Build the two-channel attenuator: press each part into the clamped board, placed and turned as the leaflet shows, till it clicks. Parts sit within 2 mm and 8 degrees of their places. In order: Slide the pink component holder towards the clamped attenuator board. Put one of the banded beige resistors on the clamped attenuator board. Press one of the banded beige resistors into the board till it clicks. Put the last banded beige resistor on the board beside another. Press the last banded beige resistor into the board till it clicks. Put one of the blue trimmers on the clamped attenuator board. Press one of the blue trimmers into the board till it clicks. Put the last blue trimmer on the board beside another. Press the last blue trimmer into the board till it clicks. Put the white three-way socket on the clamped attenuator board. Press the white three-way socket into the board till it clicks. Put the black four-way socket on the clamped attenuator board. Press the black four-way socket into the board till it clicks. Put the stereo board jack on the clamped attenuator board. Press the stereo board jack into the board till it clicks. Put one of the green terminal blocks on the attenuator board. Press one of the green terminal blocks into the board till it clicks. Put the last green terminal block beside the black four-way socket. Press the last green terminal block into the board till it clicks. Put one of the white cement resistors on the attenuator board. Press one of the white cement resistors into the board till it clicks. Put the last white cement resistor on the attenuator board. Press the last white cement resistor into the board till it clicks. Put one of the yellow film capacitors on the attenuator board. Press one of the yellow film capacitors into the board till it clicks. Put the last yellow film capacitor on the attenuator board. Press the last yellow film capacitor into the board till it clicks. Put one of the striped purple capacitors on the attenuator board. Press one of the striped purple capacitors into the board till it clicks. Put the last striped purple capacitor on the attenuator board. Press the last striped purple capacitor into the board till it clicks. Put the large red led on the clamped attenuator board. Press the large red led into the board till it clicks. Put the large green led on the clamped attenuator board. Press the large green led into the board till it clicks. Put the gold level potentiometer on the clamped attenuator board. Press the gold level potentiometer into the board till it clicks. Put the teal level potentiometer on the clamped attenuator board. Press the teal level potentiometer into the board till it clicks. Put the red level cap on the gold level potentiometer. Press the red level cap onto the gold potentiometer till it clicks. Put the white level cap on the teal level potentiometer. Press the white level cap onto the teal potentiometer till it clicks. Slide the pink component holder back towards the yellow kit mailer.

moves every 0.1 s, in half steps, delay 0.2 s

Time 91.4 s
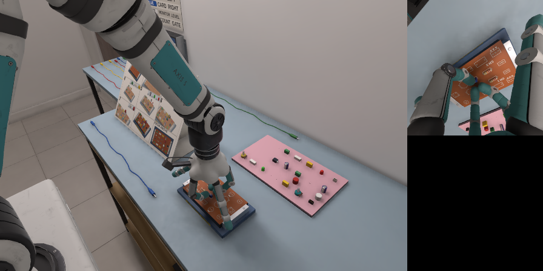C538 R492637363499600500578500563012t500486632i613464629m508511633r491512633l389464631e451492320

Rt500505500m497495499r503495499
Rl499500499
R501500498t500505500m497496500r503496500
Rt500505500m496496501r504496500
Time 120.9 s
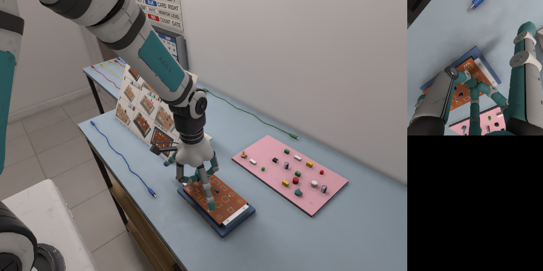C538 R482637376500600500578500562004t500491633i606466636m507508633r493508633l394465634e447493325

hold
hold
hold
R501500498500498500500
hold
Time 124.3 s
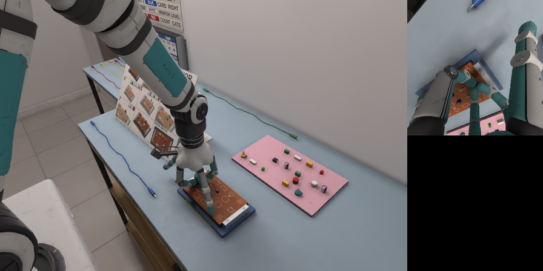C538 R482640376498600499578502563006t500490632i606466636m508509633r492509633l394465634e448495327

Ri506498495m500502500l495499496
Ri505498495
Rl498499498
R499496497
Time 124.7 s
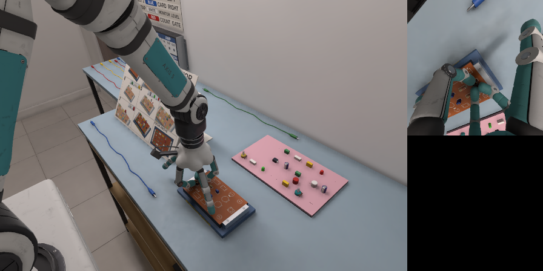C538 R482640376498600499578502563012t500486633i610464631m508511632r491511632l389464631e448495327

R499494497i501500499
R500490496
R500488496
R499490497
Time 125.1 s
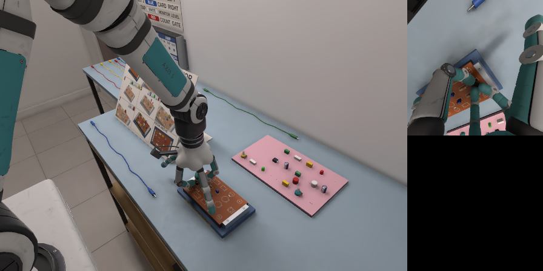C538 R482639376498600499578502563012t500486632i612463629m508512633r491511632l388463629e448494327

Ri501500500
hold
Rt500502500m499498500r501499500
Rt500505500m497496500r503497500
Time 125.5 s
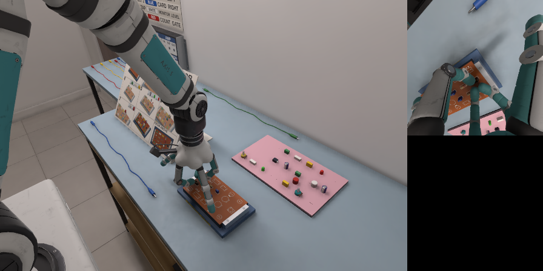C538 R482638376498600499578502563012t500486632i613463629m508512633r491511632l388463629e447494326

Rm497496500
Rt500505500m497495500r503496500
Rt500505500m496495500r503496500
Rt500505500m495494501r504496500
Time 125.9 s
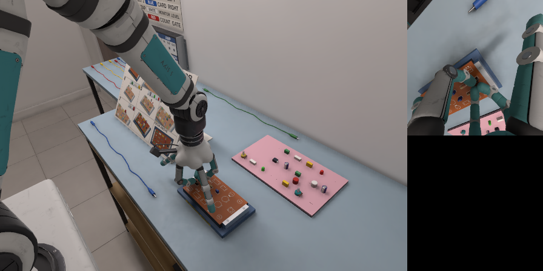C538 R482638376498600499578502563005t500490632i613463629m507509633r493509633l388463629e447494326

Rt500502500m496497500r504497501
Rt500502499i499500501m497497497r503498498l501501502
R501500498t500503498i498501502m496497497r504498497l503501503
R499504497i497501503l504502504
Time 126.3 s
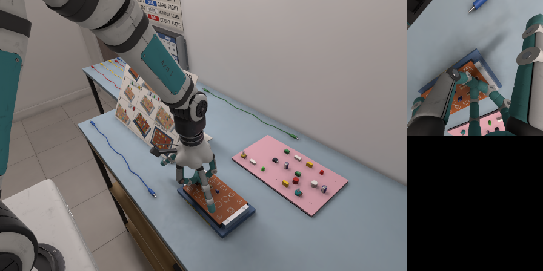C538 R482638376498600499578502563000t500493634i613464629m506505636r493506635l388463629e447494326

R499508497l504501504
R499512497
R500516496i499500501m497497498r503499497
R499520495t500502498i499500501m497498499l500500499
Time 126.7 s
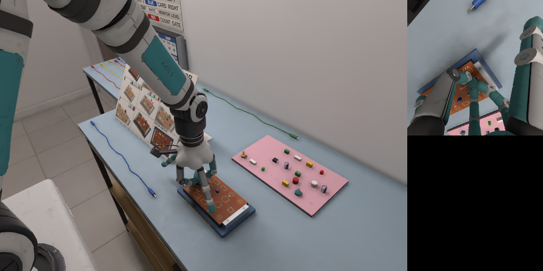C538 R482639376498600499578502563000t500494634i610464632m505505635r493505634l391465633e448494327

R497522494r503499498l499500499
R497522494l500500499
R497518494m496498501l501500501
R495510492r504500500
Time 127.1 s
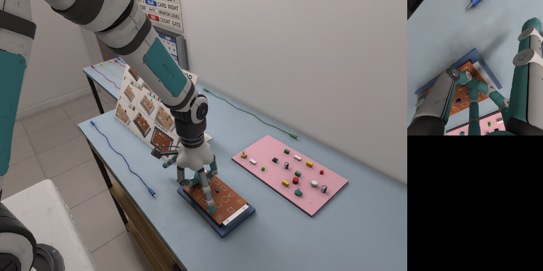C538 R482640376499600500578501563000t500494632i609464632m505504633r493505632l392465633e448495328

R495500492
R498492492
R499484495m497498499
R499478495t500500499i501500499m498500498r503501498l499500499
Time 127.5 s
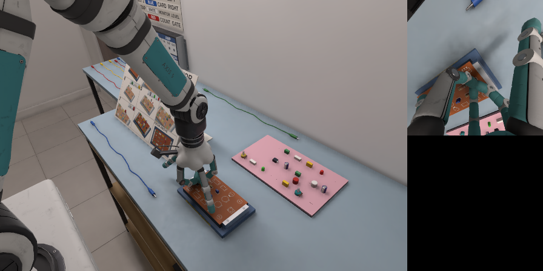C538 R482639376498600499578502563000t500493633i609465633m505504635r493505634l393465634e448494327

R499476497t500495499i502499498m502505497r500504498l496499496
R499482497t500491499i503499497m505509499r498507498l494498495
R501488498m504508499
Ri504499496m502505499r498504500
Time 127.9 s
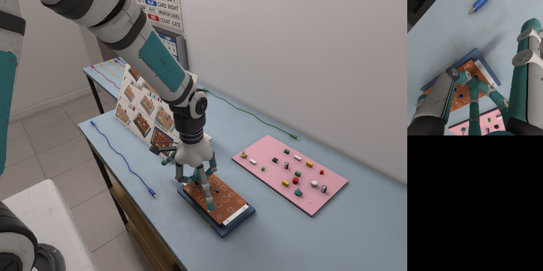C538 R482635376498600499578502563003t500491633i609465633m507506634r493507633l392465633e446493324

R499496497
hold
Ri503499497
R503498499
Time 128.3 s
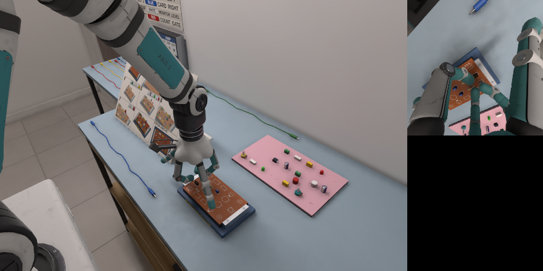C538 R482634376498600499578502563015t500484632i610464632m510513633r491512632l387463629e446492324

R514498499500502500500
R529496498500506500500i504499496
R546496497500514500500
R561498499501522498500t500498500m501502500r499502500
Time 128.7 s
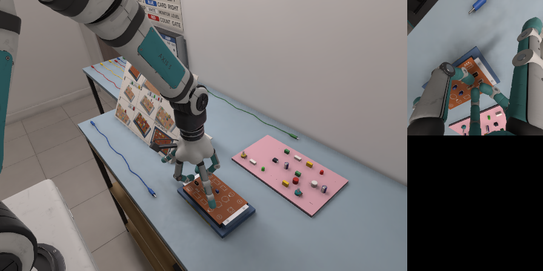C538 R484634376498600499579502562015t500484632i610464632m509513633r491513632l387463629e447493324

R580498498501532498500t500496500i502499498m502503500r498503500
R595498500501542498500
R599498501500550500500t500498500i503499497
R598498500501554498500
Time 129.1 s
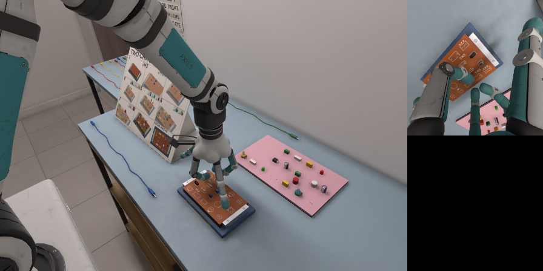C538 R497633376498600499587502549019t500482632i611464631m510514633r490514632l387463629e453495325

R598498500499554497500
R598498500499554497500
R600500499499552497500
R602500500499550497500
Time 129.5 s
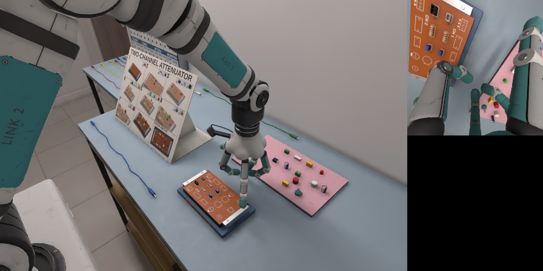C538 R522633377498600500600502505023t500480632i611464631m511516633r489515632l387463629e466504327

R595502500501542498500
R584506499501532498500
R568512498501520498500
R551516500501510498500
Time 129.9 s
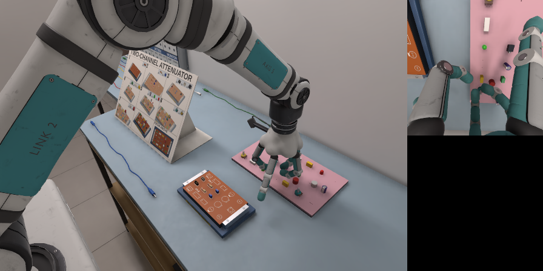C538 R543634377499600500595501470023t500480632i611464631m511516633r489515632l387463629e477514328

R531516499499504497500
R514514499
R505506499501500498500
R501500498
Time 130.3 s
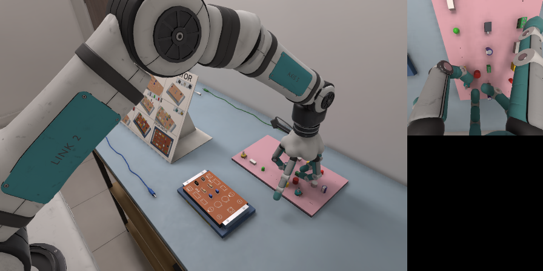C538 R553638377500600499593500463023t500480632i611464631m511516633r489515632l387463629e482521330

hold
hold
hold
R498508499
R497518501
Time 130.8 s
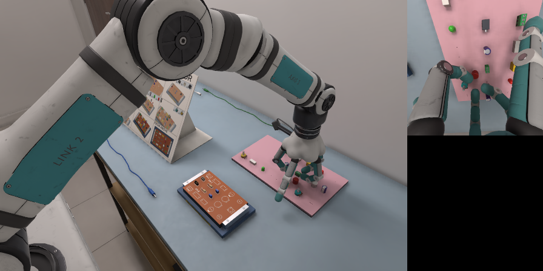C538 R554638377500600500593500463023t500480632i611464631m511516633r489515632l387463629e482521329

R499522502
R500520500
R499514497
R499508497
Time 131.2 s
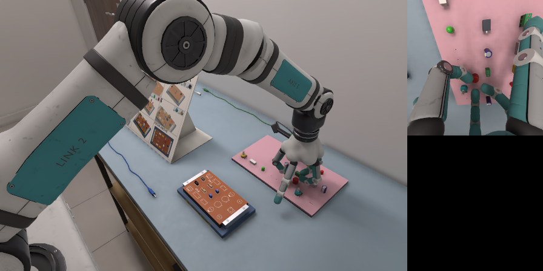C538 R554642378500600500593500463023t500480632i611464631m511516633r489515632l387463629e483523331

hold
hold
Rt500502500i502499498m499498500r501499500
Rt500505500m497496500r503496500
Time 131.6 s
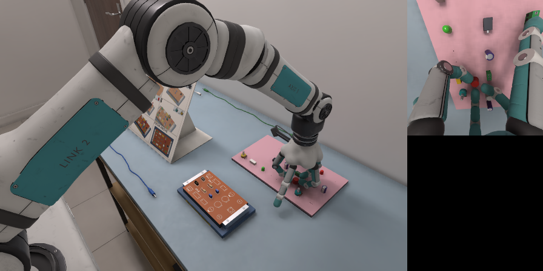C538 R554644378500600500593500463023t500480632i611464631m511516633r489515632l387463629e484524331

Rm497496500
Rt500505500m497496500r503496500
Rt500505500m497496500r503496500
Rt500505500m497496500r503496500
Rt500501500m499499500r500499500
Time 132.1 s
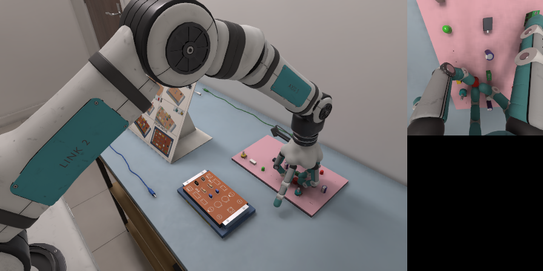C538 R554644378500600500593500463012t500486632i613463629m508511633r492511633l387463629e484524331

Rt500501498i499500501m499499498r501499498l501501501
Ri498501502l502501502
Rl502501502
Ri498501502l502501502
